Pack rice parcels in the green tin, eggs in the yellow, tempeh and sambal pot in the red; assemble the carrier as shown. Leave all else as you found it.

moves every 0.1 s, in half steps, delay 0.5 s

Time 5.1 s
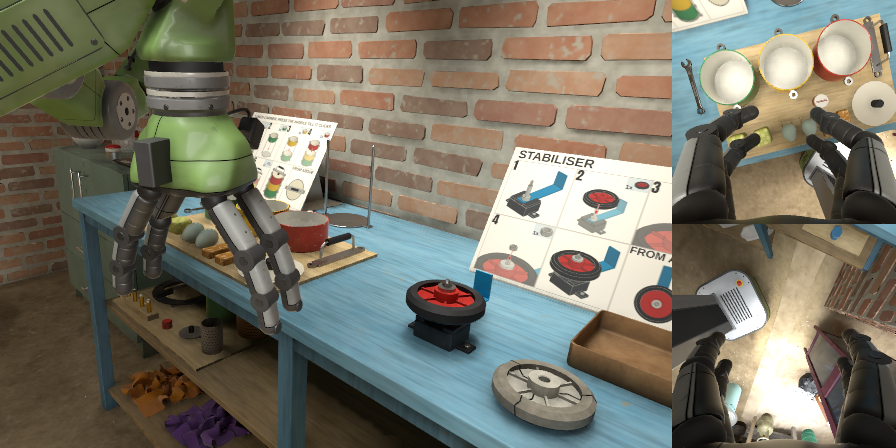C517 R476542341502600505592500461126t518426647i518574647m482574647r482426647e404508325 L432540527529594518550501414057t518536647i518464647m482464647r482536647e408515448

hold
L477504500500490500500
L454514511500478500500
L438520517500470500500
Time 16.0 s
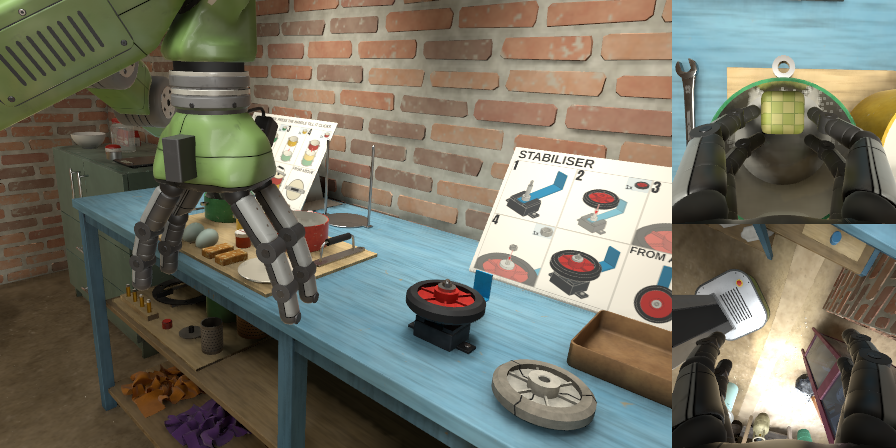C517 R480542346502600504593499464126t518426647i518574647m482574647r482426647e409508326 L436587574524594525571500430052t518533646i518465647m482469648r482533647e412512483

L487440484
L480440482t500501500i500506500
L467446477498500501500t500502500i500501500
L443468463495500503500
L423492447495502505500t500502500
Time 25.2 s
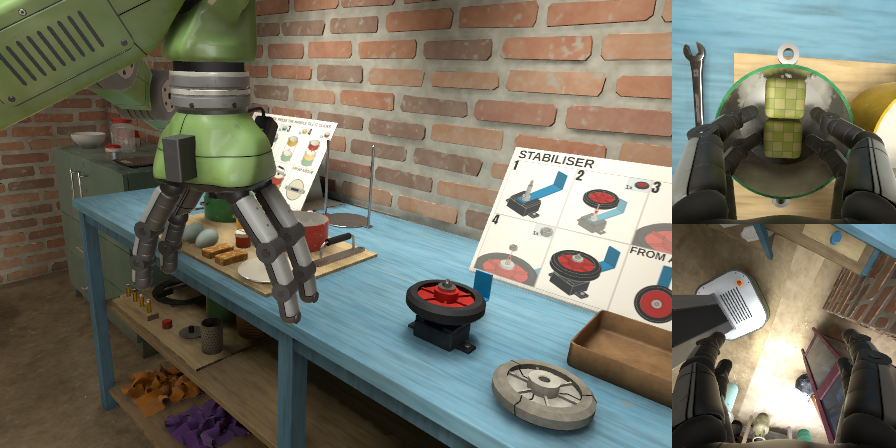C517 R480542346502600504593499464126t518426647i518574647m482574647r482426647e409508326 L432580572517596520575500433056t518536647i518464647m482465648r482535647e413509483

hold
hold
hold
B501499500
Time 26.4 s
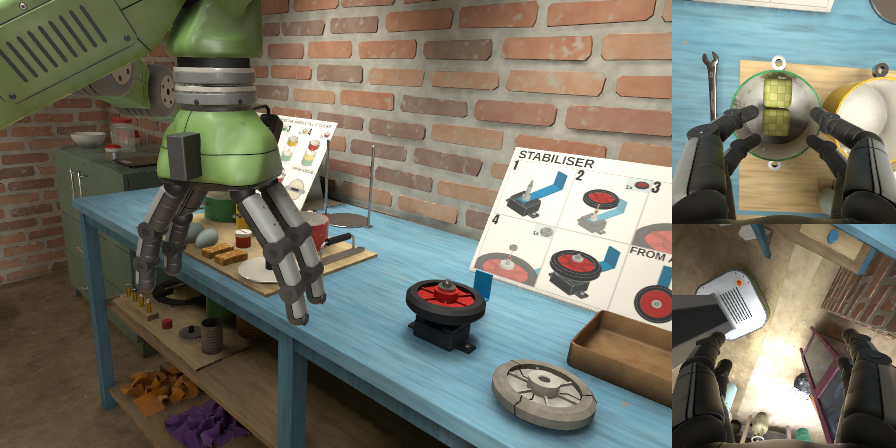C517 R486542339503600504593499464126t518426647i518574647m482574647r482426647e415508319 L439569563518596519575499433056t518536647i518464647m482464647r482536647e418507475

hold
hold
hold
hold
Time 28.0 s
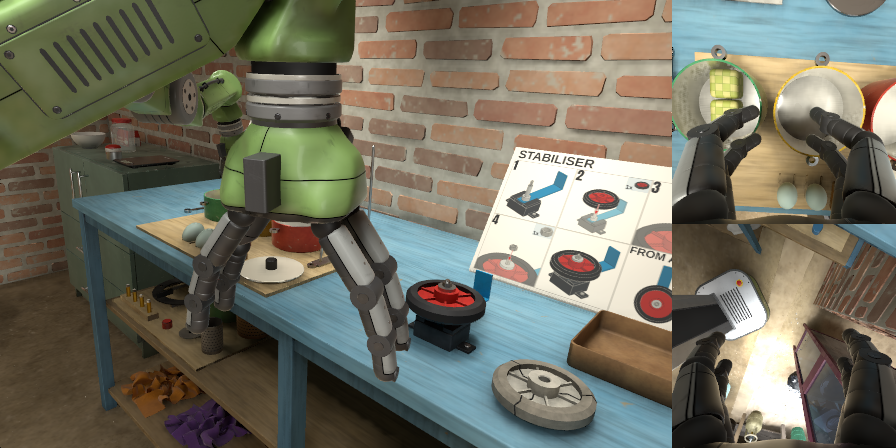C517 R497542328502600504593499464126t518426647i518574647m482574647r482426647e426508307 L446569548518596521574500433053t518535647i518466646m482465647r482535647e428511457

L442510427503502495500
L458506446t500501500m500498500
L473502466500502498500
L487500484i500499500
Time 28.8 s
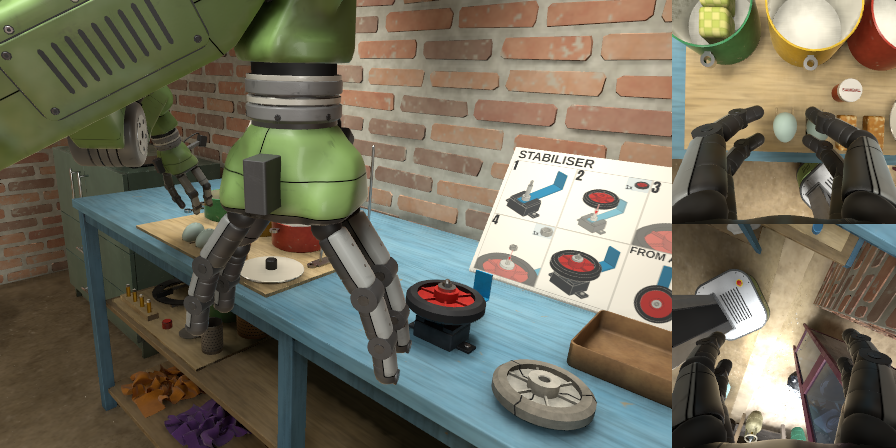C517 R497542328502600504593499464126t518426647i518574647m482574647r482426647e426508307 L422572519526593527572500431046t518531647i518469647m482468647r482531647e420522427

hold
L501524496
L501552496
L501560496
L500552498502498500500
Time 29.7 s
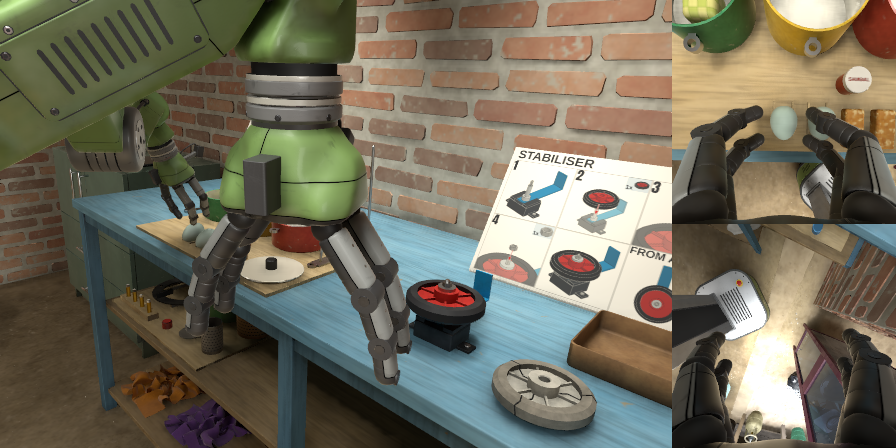C517 R497542328502600504593499464126t518426647i518574647m482574647r482426647e426508307 L422582518526593527572499431047t518531647i518469647m482468647r482531647e420524426

hold
hold
hold
Lt500497500i500503500m500503500r500497500
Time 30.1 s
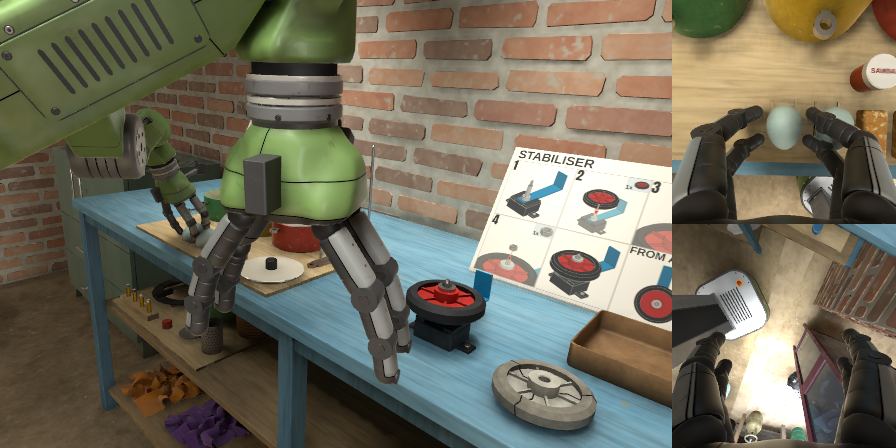C517 R497542328502600504593499464126t518426647i518574647m482574647r482426647e426508307 L422588518526593527572500431047t518531647i518469647m482468647r482531647e420526426

Lt500491500i500509500m500508500r500492500
Lt500488500i500512500m500512500r500488500
Lt500495500i500505500m500505500r500495500
Lt500495498i500507498m500507498r500493498
Lt500491497i500514495m500512496r500488496
Lt500490497i500515495m500513496r500487496
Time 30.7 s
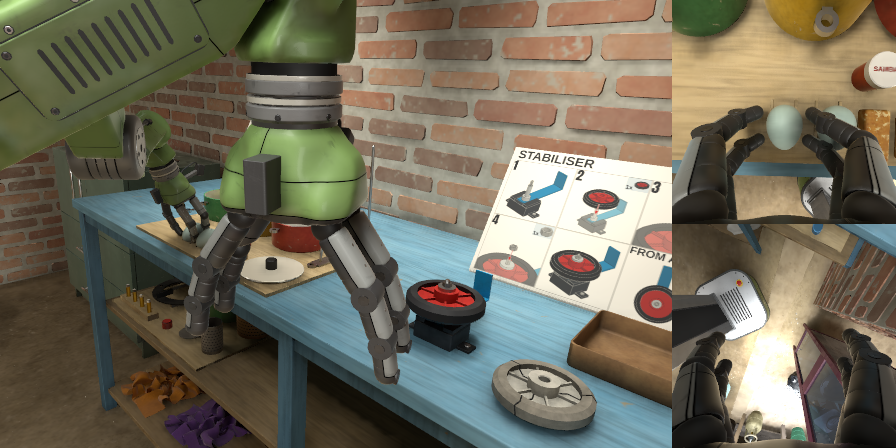C517 R497542328502600504593499464126t518426647i518574647m482574647r482426647e426508307 L422588518526593527573500431037t518526647i518473647m482473647r482527647e420526426

hold
L500494498t500492497m500511497
L500474498
L500450500500502502500i500513496
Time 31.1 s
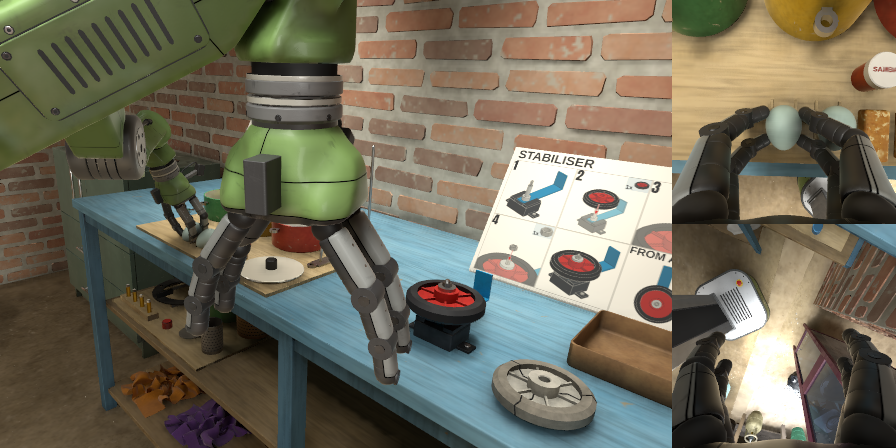C517 R497542328502600504593499464126t518426647i518574647m482574647r482426647e426508307 L422588518526593527573500431029t518522646i518477646m482478646r482522646e420526426

L500428500
L506418501t500491497i500514495m500512496r500488496e500484508
L528426520t500490496i500516494m500514495r500486495
L556444541t500488496i500518493m500516494r500484494
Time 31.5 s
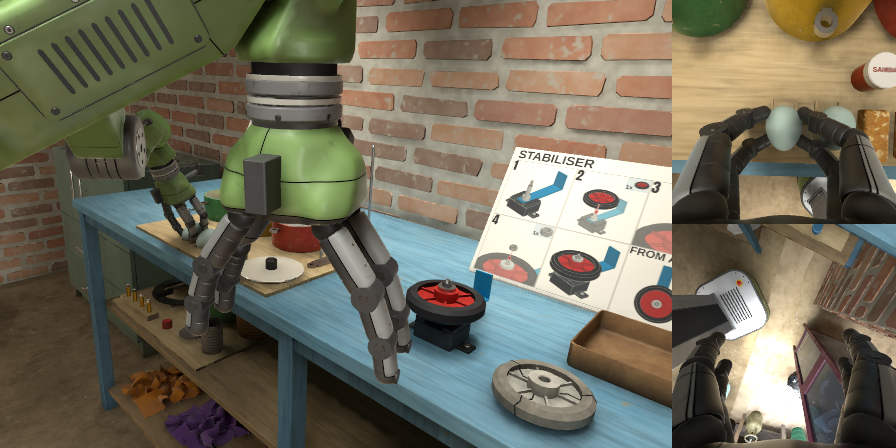C517 R497542328502600504593499464126t518426647i518574647m482574647r482426647e426508307 L422586518526593527573500431028t519522646i518477646m482479646r482521646e420526425

L576468557i500519493r500483494
L587488563
L591496564
L591496564
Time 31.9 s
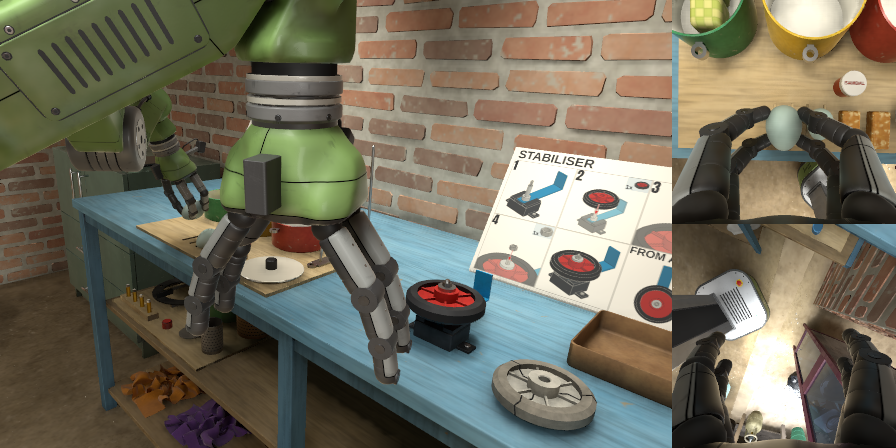C517 R497542328502600504593499464126t518426647i518574647m482574647r482426647e426508307 L425571520525593527572501431028t519522646i518478646m482479646r482521646e420522427

L588496562
L580496558502502499500
L563496545
L544496532
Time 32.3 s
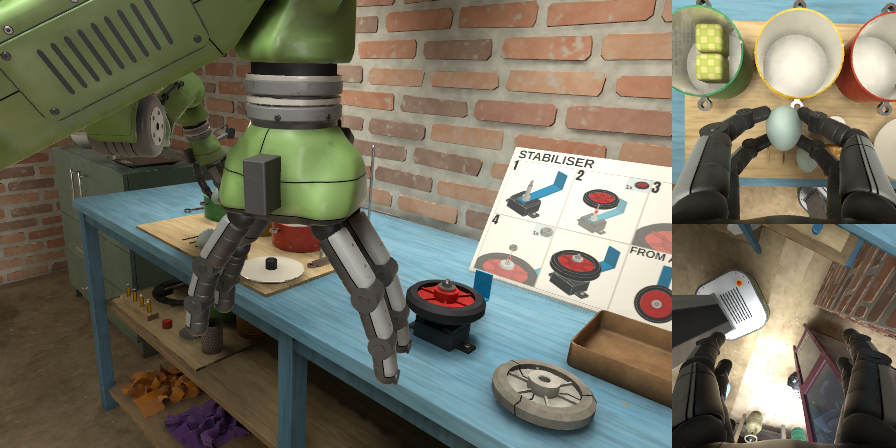C517 R497542328502600504593499464126t518426647i518574647m482574647r482426647e426508307 L442567533525593526572500431027t519521646i518478646m482479646r482521646e424518440

L521496514
L505496503
Lt499490497i500516495m500513496r500486495
Lt499492497i500513496m500510497r500489496
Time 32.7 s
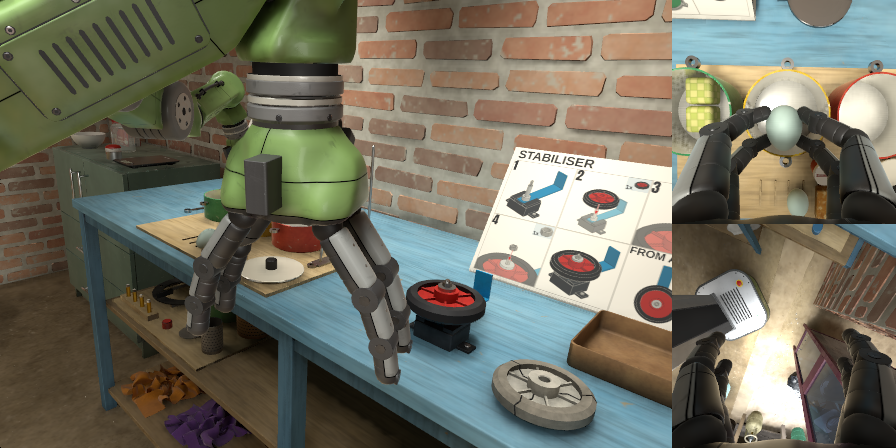C517 R497542328502600504593499464126t518426647i518574647m482574647r482426647e426508307 L461567546525593526571500430027t519521646i518478646m482479646r482521646e431512453

L499502498
L498522500
L500542500500500498500
L501554502m500511497r500488496
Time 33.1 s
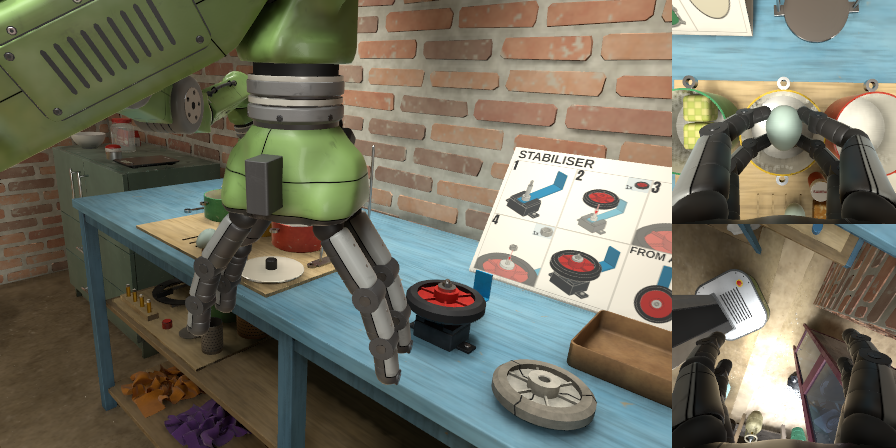C517 R497542328502600504593499464126t518426647i518574647m482574647r482426647e426508307 L463567548526593526571500430027t519521646i518478646m482479646r482521646e433511455

L503554505t500490497i500516495m500513496r500485495
L506548508t500488496i500518494m500515495r500484494
L508540508i500519493m500516494r500483494
L509528506
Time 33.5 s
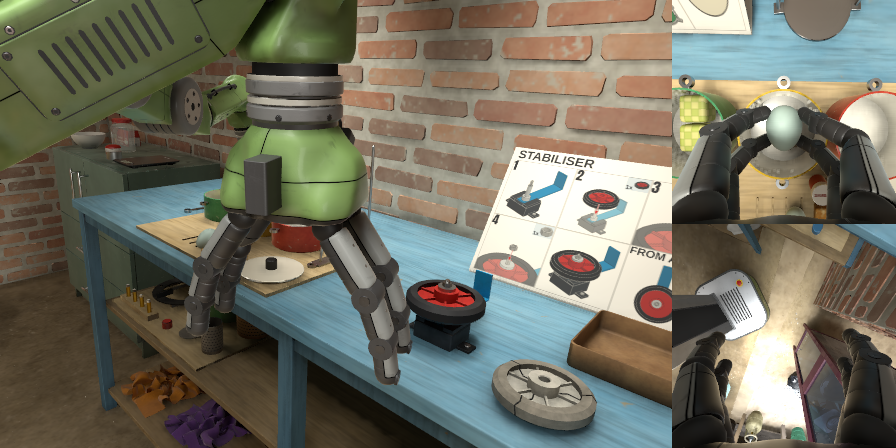C517 R497542328502600504593499464126t518426647i518574647m482574647r482426647e426508307 L463572548526593526571500430028t518522646i518478646m482479646r482521646e432513455

L505518503
L502506500
Lt500490497i500515495m500513496r500486495
Lt500492498i500512496m500509497r500489497
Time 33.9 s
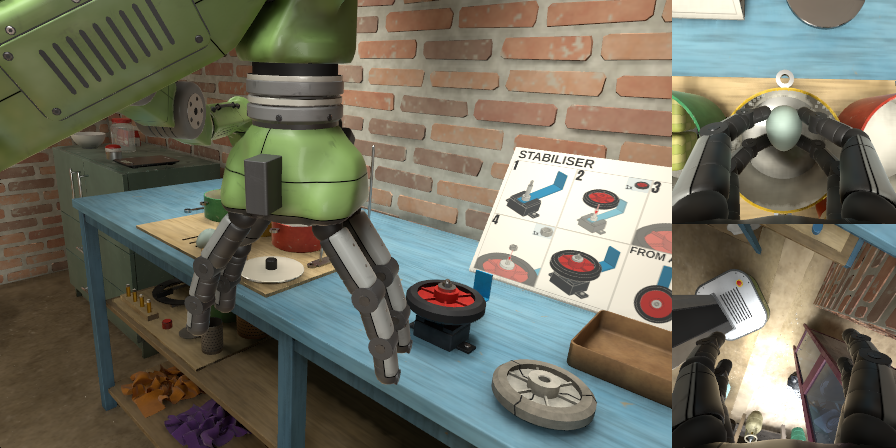C517 R497542328502600504593499464126t518426647i518574647m482574647r482426647e426508307 L465584550526593526571500430027t519522646i518478646m482479646r482521646e433514458

L498498500
hold
hold
hold
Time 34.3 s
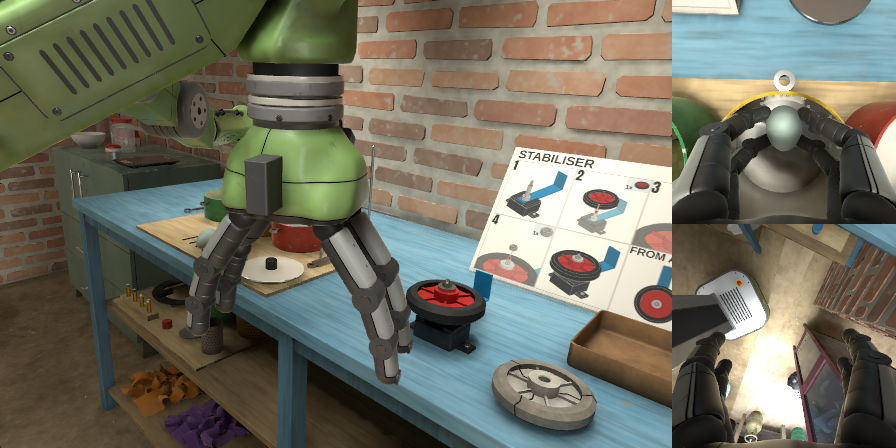C517 R497542328502600504593499464126t518426647i518574647m482574647r482426647e426508307 L465585550526593527571500430028t519522646i518478646m482479646r482521646e434514459

hold
L499496498
hold
L500496498
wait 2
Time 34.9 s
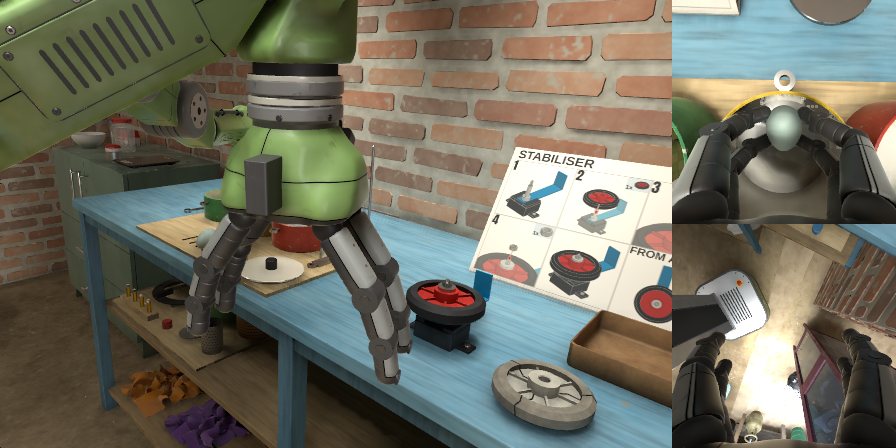C517 R497542328502600504593499464126t518426647i518574647m482574647r482426647e426508307 L465585551526593527571500430028t519522646i518478646m482479646r482522646e434514459

hold
Lt500508500i500495500m500495500r500504500
Lm500496499r500504499
Li500496499
Li500496500m500495500r500504500
Li500495500r500504501
Lt500498500i500494501m500497501
Lt500496499i500494501r500501500
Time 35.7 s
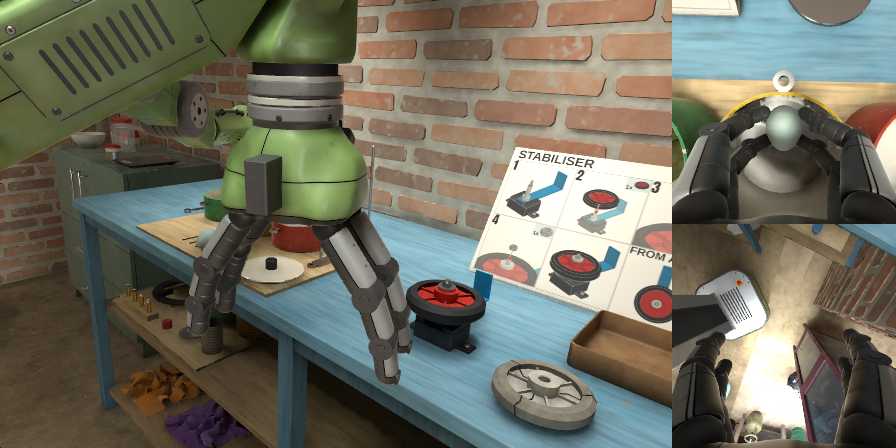C517 R497542328502600504593499464126t518426647i518574647m482574647r482426647e426508307 L465585551526593527571500430035t519527646i518475646m482477645r482524646e434514459

Lt500494499i500495501
Lt500494500i500498501
Lt500499501i500501501m500501500
Lt500502501i500505500
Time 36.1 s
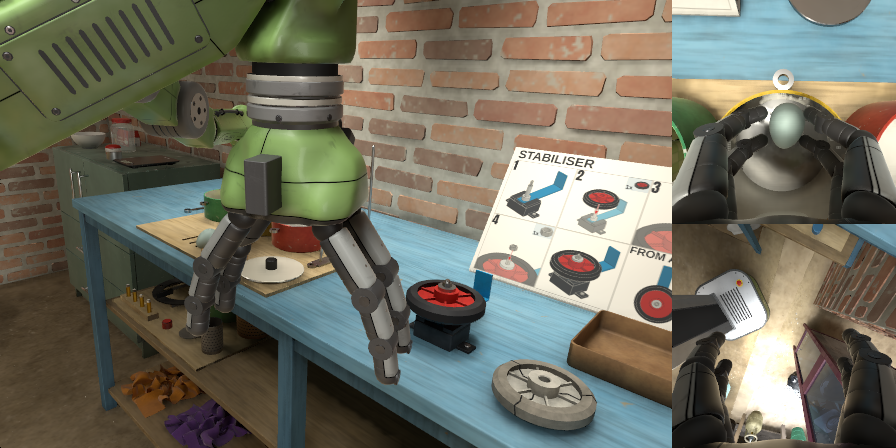C517 R497542328502600504593499464126t518426647i518574647m482574647r482426647e426508307 L465585551526593527571500430040t519529646i518473646m482472645r482528646e434514459

Lt500505500i500507499
Lt500503500i500504499
Lt500502500i500500499
Li500498501m500500501r500500501
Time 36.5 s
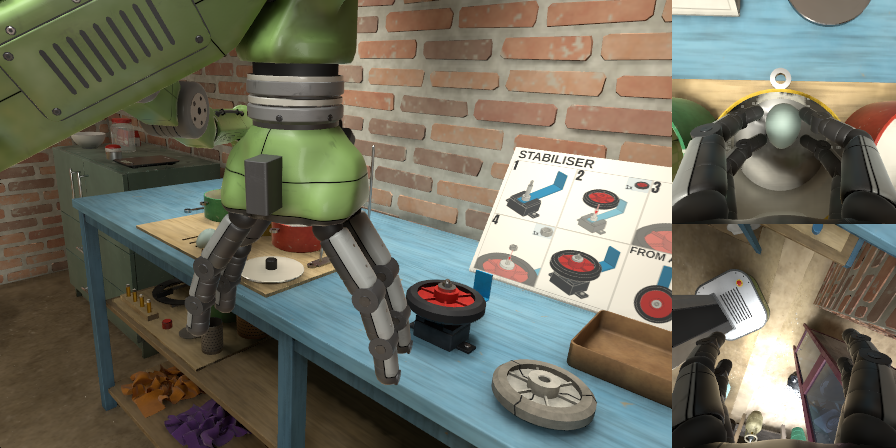C517 R497542328502600504593499464126t518426647i518574647m482574647r482426647e426508307 L465585551526593527571500430037t519523646i518470647m482472646r482528646e434514459

Li500498501
L497494497t499501501
L492476492t499502501
L487456486t500501501
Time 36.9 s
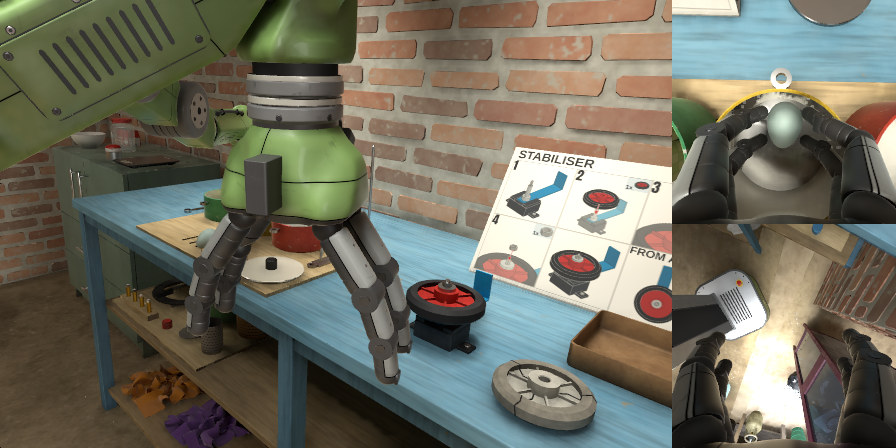C517 R497542328502600504593499464126t518426647i518574647m482574647r482426647e426508307 L465585551526593527571500430037t519527646i518474646m482473646r482528646e434514459

L487440486
L487434484t500499500
L477444469e489506470
L461462449e483520454
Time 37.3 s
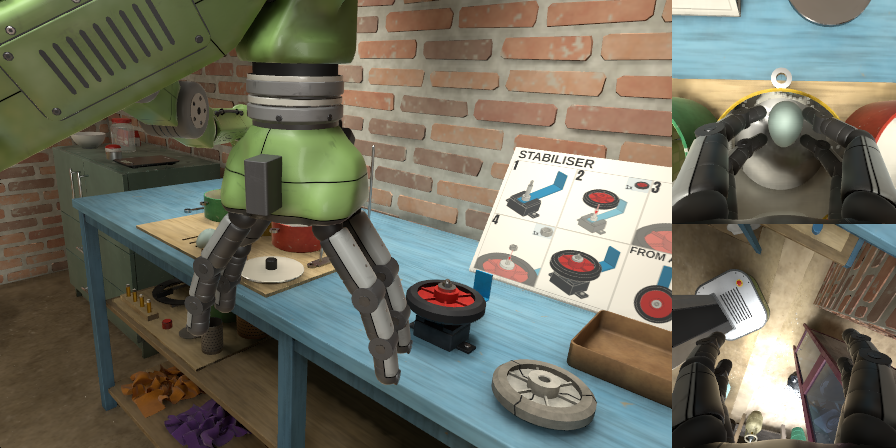C517 R497542328502600504593499464126t518426647i518574647m482574647r482426647e426508307 L464582550527593527571500430040t518528647i518472647m482472647r482528647e434514458

L448482429498498501500
L439498416
L434508411496500501500
L436508411
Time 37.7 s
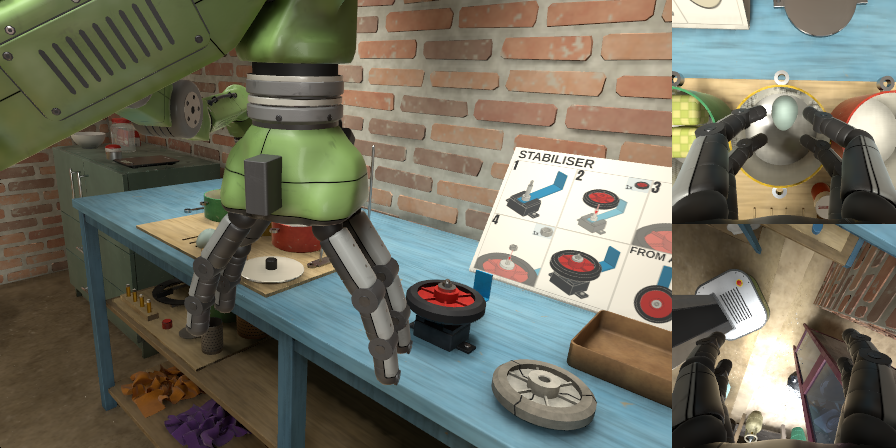C517 R497542328502600504593499464126t518426647i518574647m482574647r482426647e426508307 L462571546526592527571500430039t518528647i518472647m482472647r482528647e432514453

L439508414497500503500
L444510422
L454508439
L468504457496500501500
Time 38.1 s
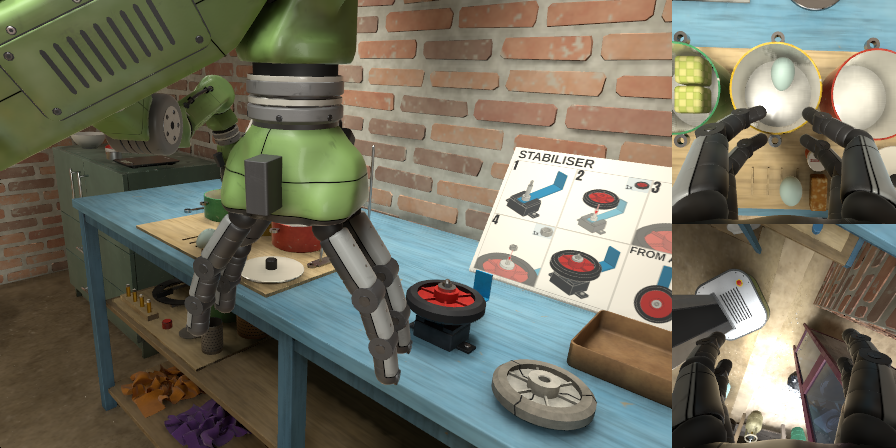C517 R497542328502600504593499464126t518426647i518574647m482574647r482426647e426508307 L448570528526593527572500431039t518528647i518472647m482472647r482528647e426520437

L484502475
hold
hold
L498500500
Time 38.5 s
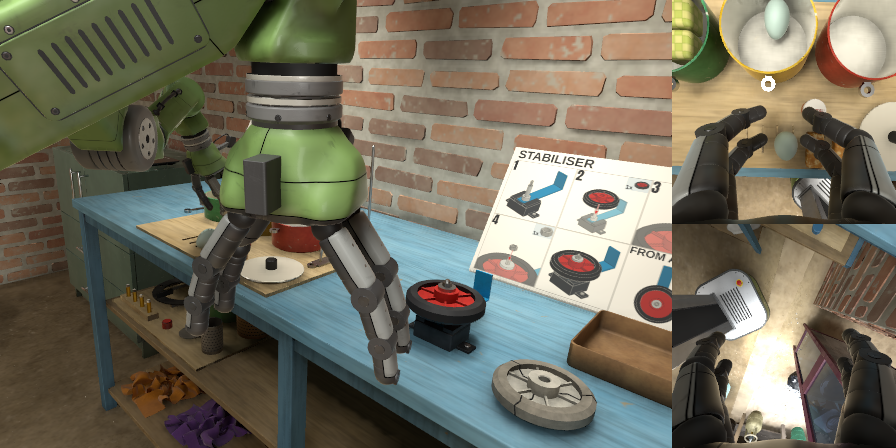C517 R497542328502600504593499464126t518426647i518574647m482574647r482426647e426508307 L437571513524593526572501431039t518528647i518472647m482472647r482528647e423522421

L499504498t500502500i500498500m500498500r500502500
L499524498500494500500t500506500i500494500m500494500r500506500
L499544498500488500500
L499552498500488500500m500495500
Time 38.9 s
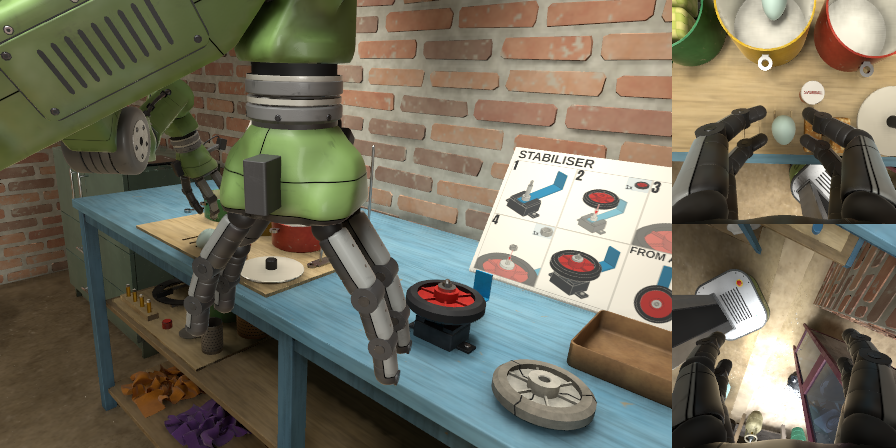C517 R497542328502600504593499464126t518426647i518574647m482574647r482426647e426508307 L436572511524594525572500431039t518528647i518472647m482472647r482528647e423522419

L499550498502492500500
L500542498502496500500
L500530498
L498516500
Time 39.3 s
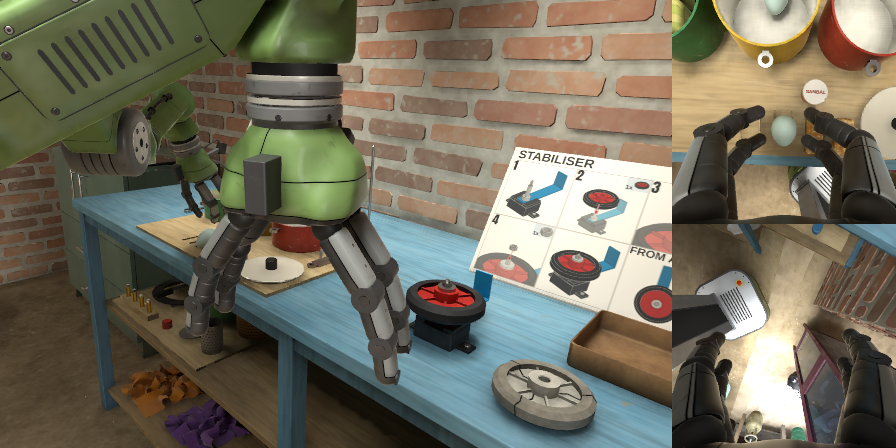C517 R497542328502600504593499464126t518426647i518574647m482574647r482426647e426508307 L436577511523594525575499434048t518532647i518468647m482468647r482532647e423524419

hold
hold
hold
Lt500501500i500499500m500505500r500494500
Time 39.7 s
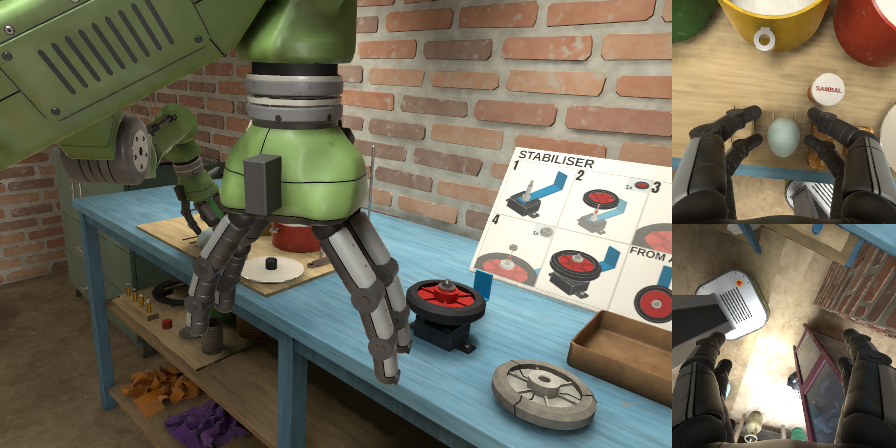C517 R497542328502600504593499464126t518426647i518574647m482574647r482426647e426508307 L436586511522594526577500437051t518533647i518467647m482466647r482533647e423526418

hold
Lm500505500
Lm500505500r500496500
Lm500505500
Lm500505500r500497500
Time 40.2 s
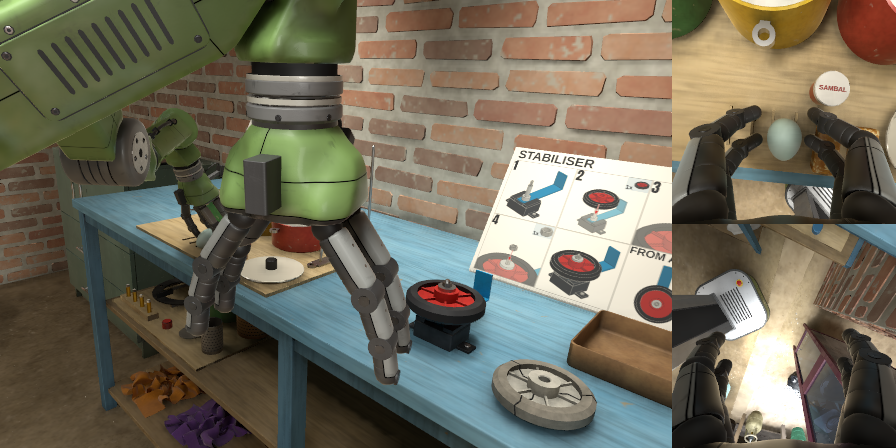C517 R497542328502600504593499464126t518426647i518574647m482574647r482426647e426508307 L436587511522594527577500437051t518534647i518467647m482467647r482533647e423526417

Lm500505500r500496500
Lm500506500r500494499
Lr500492499
Lm500508499
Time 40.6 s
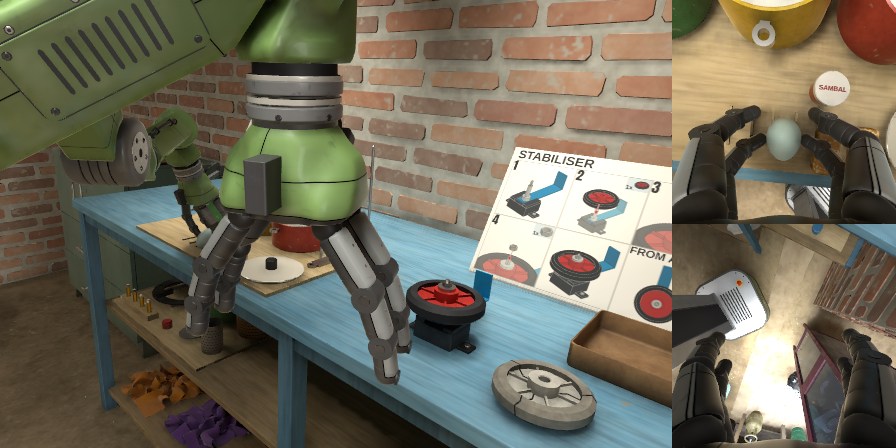C517 R497542328502600504593499464126t518426647i518574647m482574647r482426647e426508307 L436587511522594527577500437052t518534647i518466647m482472647r482528647e423526417

Lm500508498r500493498
hold
hold
hold
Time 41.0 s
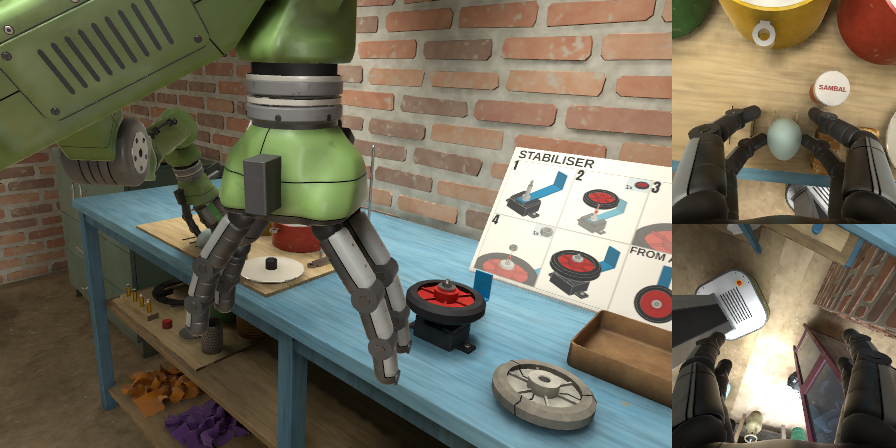C517 R497542328502600504593499464126t518426647i518574647m482574647r482426647e426508307 L436587511522594527577500437052t518534647i518466647m482473648r482527647e423526417

L500500498
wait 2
L500480498
L500456498
L500436500
L501426502498500501500
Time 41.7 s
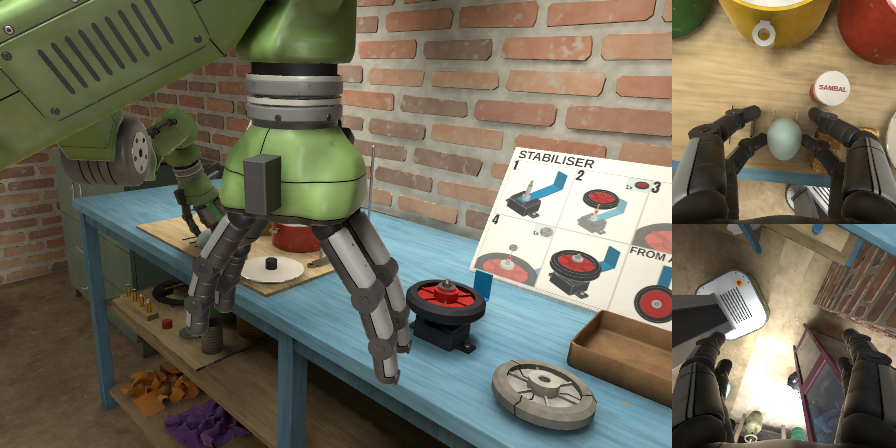C517 R497542328502600504593499464126t518426647i518574647m482574647r482426647e426508307 L436587511522594527577500437052t518534647i518466647m482473647r482527647e423526417

L512426518
L526434537495502503500
L540460560492506506500e511476585
L550484579490506508500e519476604
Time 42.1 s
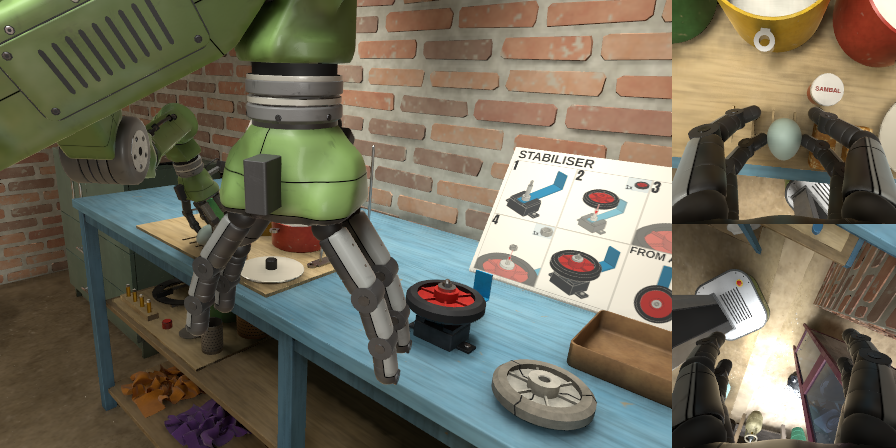C517 R497542328502600504593499464126t518426647i518574647m482574647r482426647e426508307 L436581511522594527577500437052t518534647i518466647m482473647r482527647e423524417

L556498587489506510500
L557500585489506510500
L554498578492506508500
L548496570494506507500
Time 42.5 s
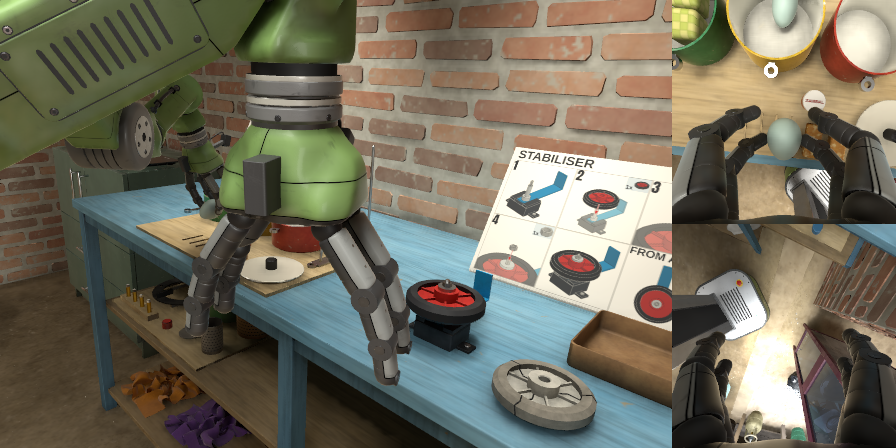C517 R497542327502600504593499464126t518426647i518574647m482574647r482426647e426508307 L440567516520595524577500436052t518534647i518466647m482473647r482527647e425519428

L538496555497504505500
L526498537497504503500
L512498519
hold
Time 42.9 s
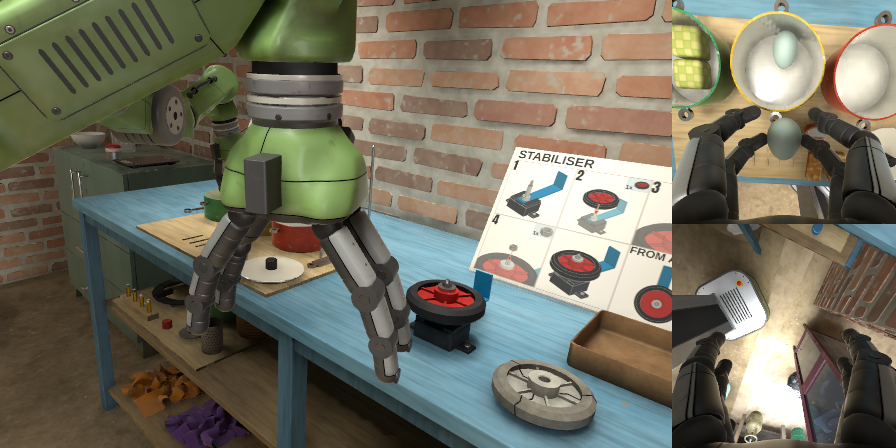C517 R497542328502600504593499464126t518426647i518574647m482574647r482426647e426508307 L452567534514598515574500433052t518534647i518466647m482473647r482527647e431511451

hold
hold
hold
L498520500
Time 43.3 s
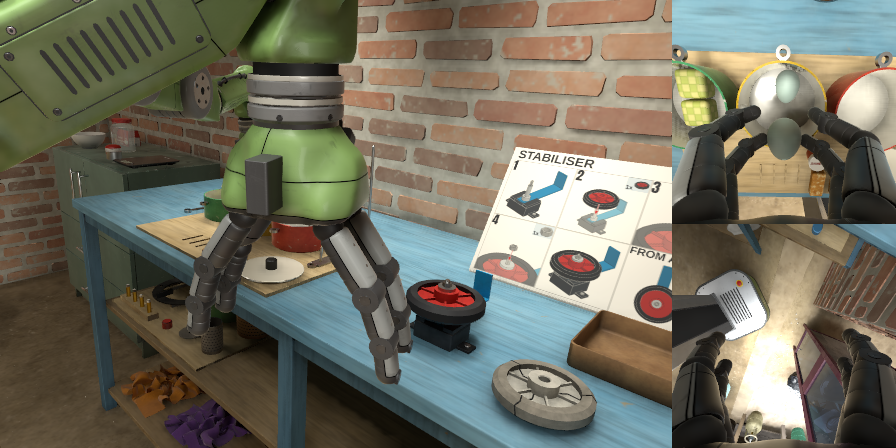C517 R497542328502600504593499464126t518426647i518574647m482574647r482426647e426508307 L459567545511599510571499430052t518534647i518466647m482473647r482527647e436504463

L498542500
L498554501502500500500
L500552502
L502546500
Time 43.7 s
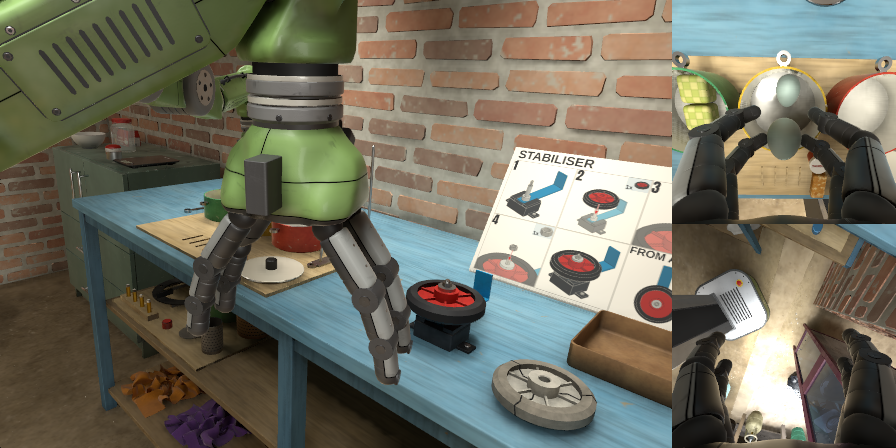C517 R497542328502600504593499464126t518426647i518574647m482574647r482426647e426508307 L459567545511599511571500430052t518534647i518466647m482473647r482527647e436504463

L502536500
L502526500
L500516500
L498508500
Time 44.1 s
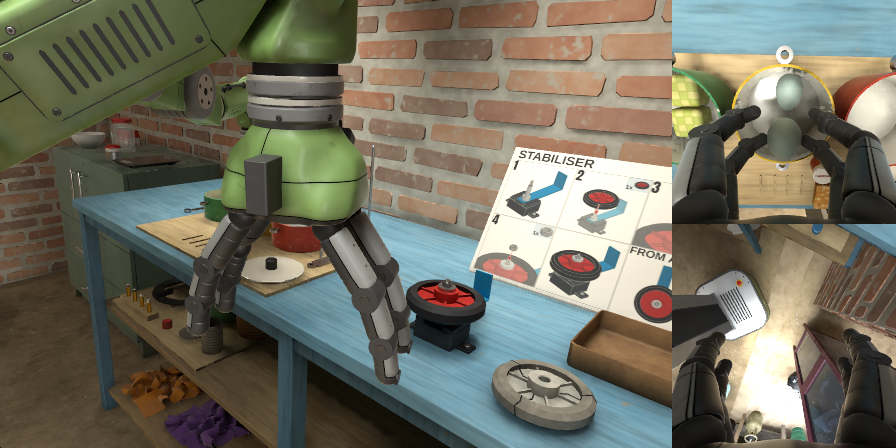C517 R497542328502600504593499464126t518426647i518574647m482574647r482426647e426508307 L459576546511599511571500430052t518534647i518466647m482473647r482527647e436507464

hold
L500498500
L500498498
hold
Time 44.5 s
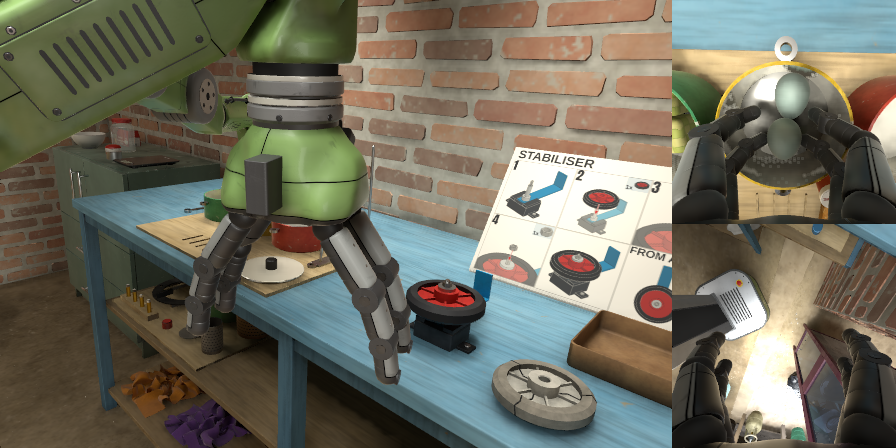C517 R497542328502600504593499464126t518426647i518574647m482574647r482426647e426508307 L460584546511599511571500430052t518534647i518466647m482473647r482527647e437508465

hold
hold
hold
hold
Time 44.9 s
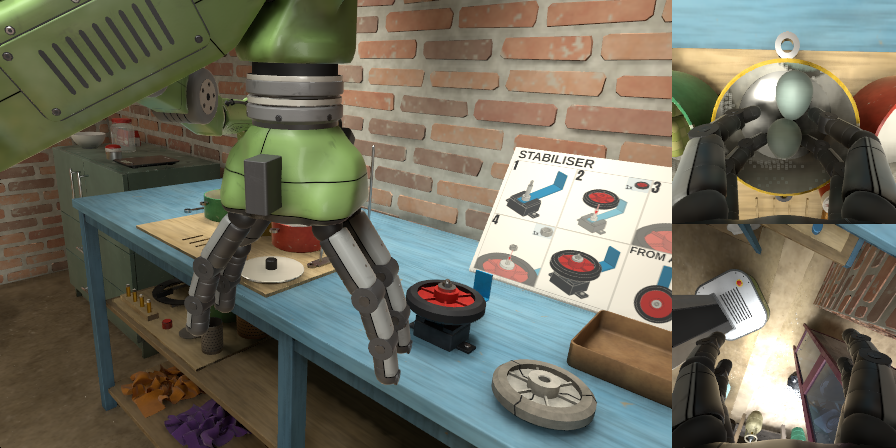C517 R497542328502600504593499464126t518426647i518574647m482574647r482426647e426508307 L460585547511599511571500430052t518534647i518466647m482473647r482527647e437508465

Lm500494500r500506500
hold
Lm500494500r500506500
Lm500496500r500504500
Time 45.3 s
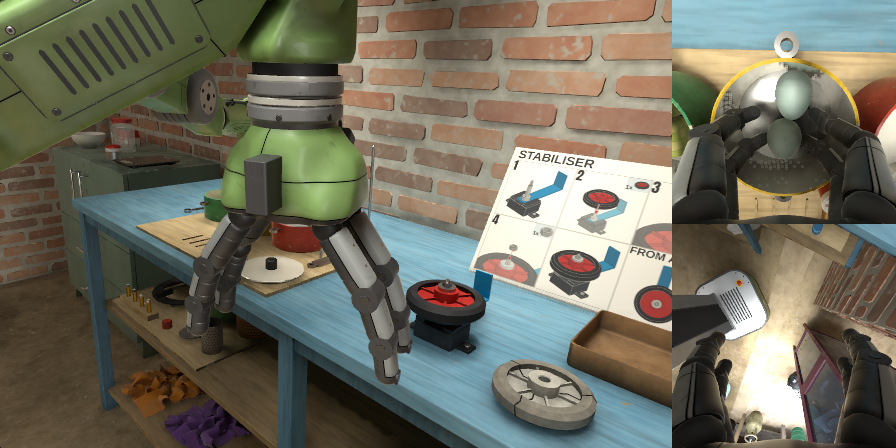C517 R497542328502600504593499464126t518426647i518574647m482574647r482426647e426508307 L460585547511599512571500430052t518534647i518466647m482473647r482527647e437508465

Lm500498500r500501500
Lm500500499
hold
hold
hold
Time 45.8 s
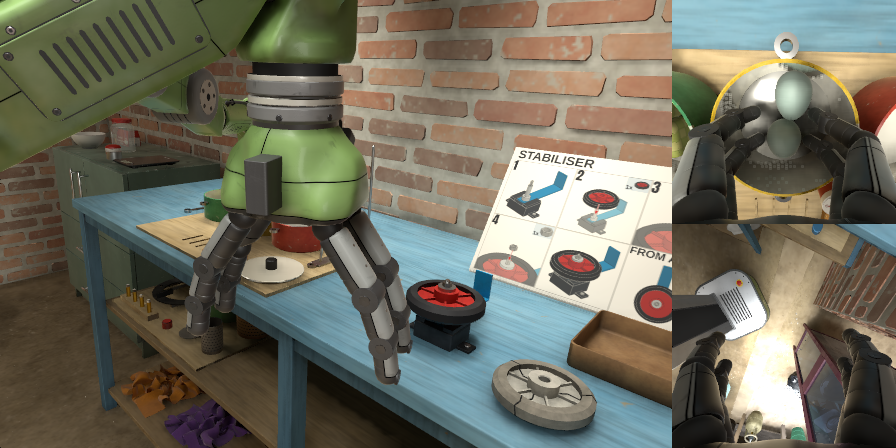C517 R497542328502600504593499464126t518426647i518574647m482574647r482426647e426508307 L460585547511599512571500430052t518534647i518466647m482468647r482533647e437508465

L497476495
L494454492
L494442492500498500500
L496440493
L497444497
L497458497498500500500
L498476500
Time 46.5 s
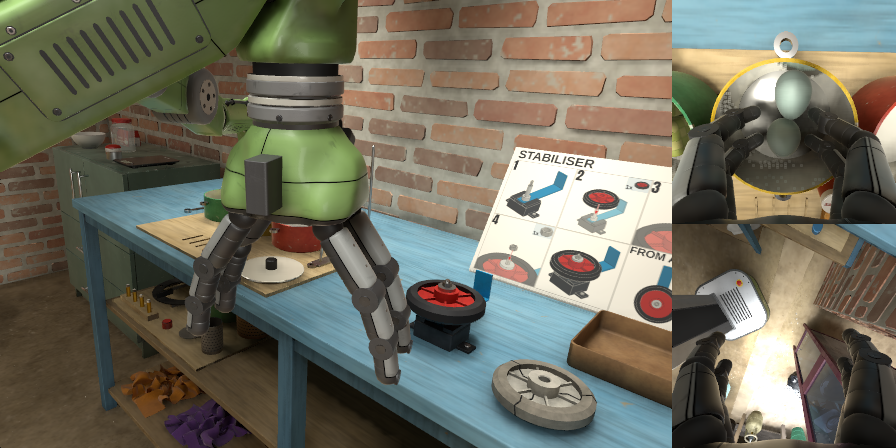C517 R497542328502600504593499464126t518426647i518574647m482574647r482426647e426508307 L460580546511599512571501430052t518534647i518466647m482468647r482533647e436508464

hold
hold
hold
B501499500
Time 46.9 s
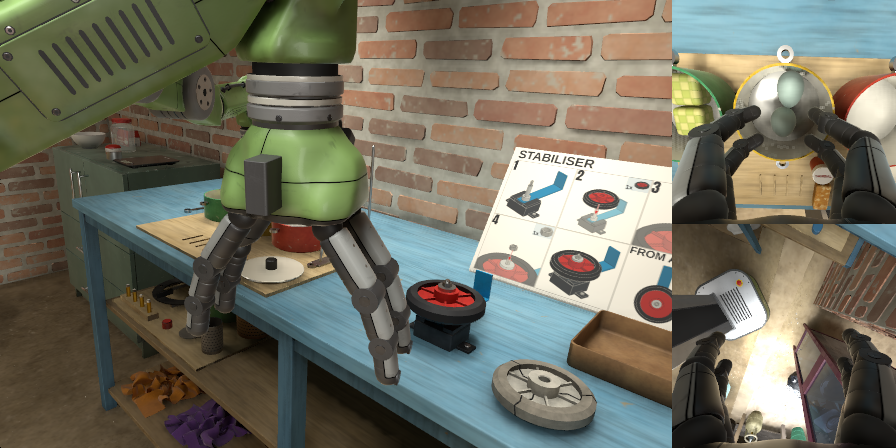C517 R497542328502600504593499464126t518426647i518574647m482574647r482426647e426508307 L459570545511599512572501431052t518534647i518466647m482468647r482533647e436505463

B507493500
B517483500
B528472500
B534466500
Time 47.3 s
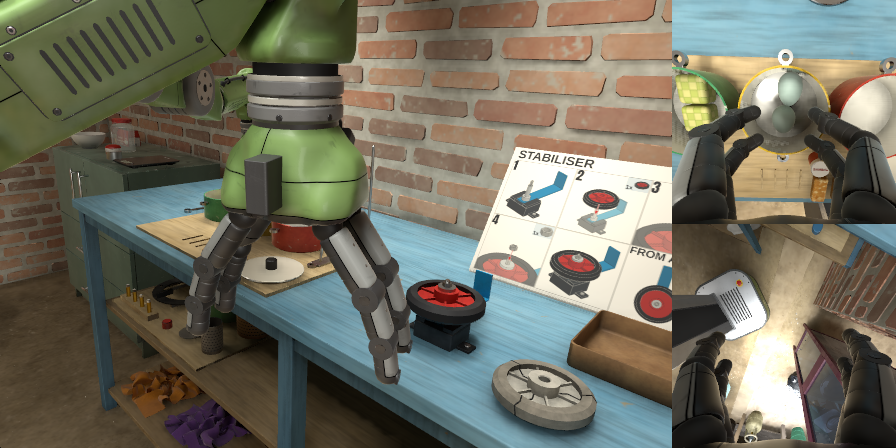C517 R497542328502600504593499464126t518426647i518574647m482574647r482426647e426508307 L459568546511599511572500431052t518534647i518466647m482468647r482533647e436504463

B535465500
B530470500
B519480500
L487504509
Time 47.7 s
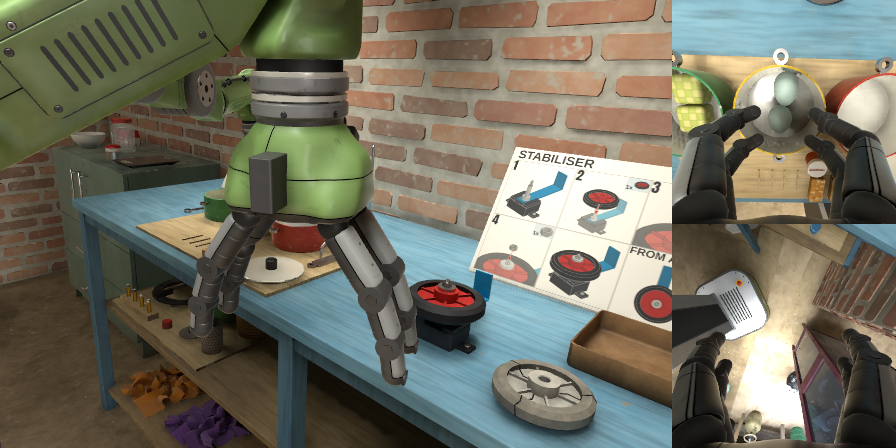C517 R502541323503600504593499464126t518426647i518574647m482574647r482426647e433508301 L464569540512599511572499431052t518534647i518466647m482468647r482533647e442504456

hold
hold
hold
hold
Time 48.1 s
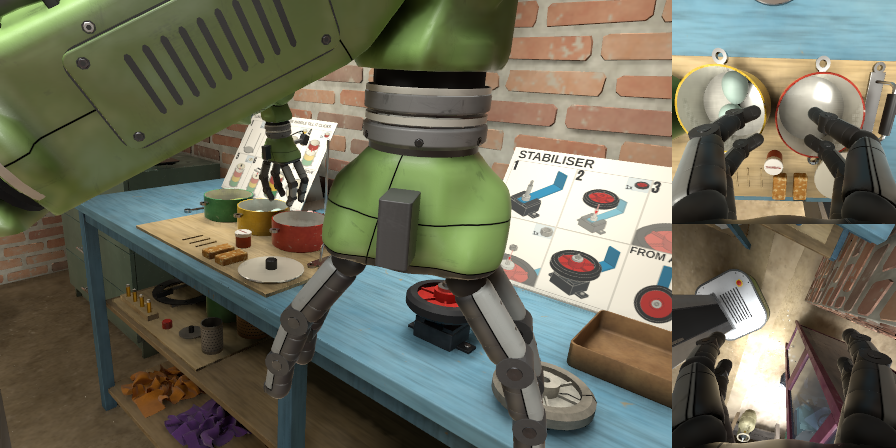C517 R518543307501600505593501464126t518426647i518574647m482574647r482426647e446508289 L480568525510599512572501431052t518534647i518466647m482468647r482533647e455504444

hold
hold
hold
hold
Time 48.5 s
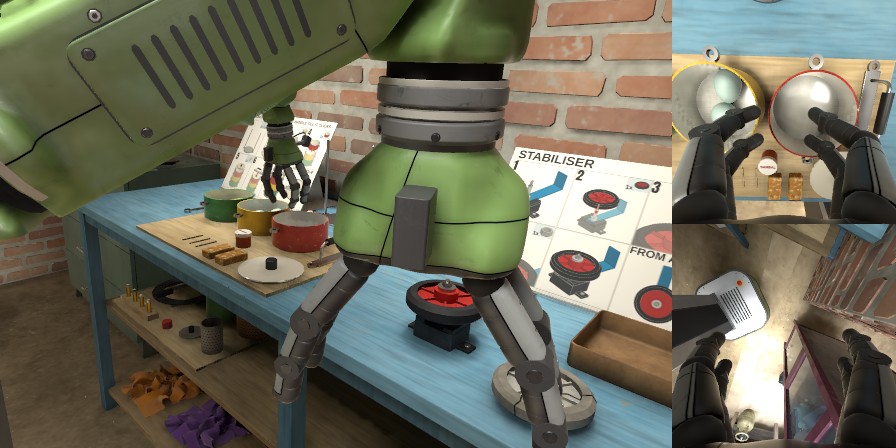C517 R515541310503600504593499464126t518426647i518574647m482574647r482426647e445508289 L476569528511599511572499431052t518534647i518466647m482468647r482533647e455504445

hold
L483500479t500498500i500501500m500501500r500499500
L471500453
L456502431t500494499i500508499m500507499r500493499
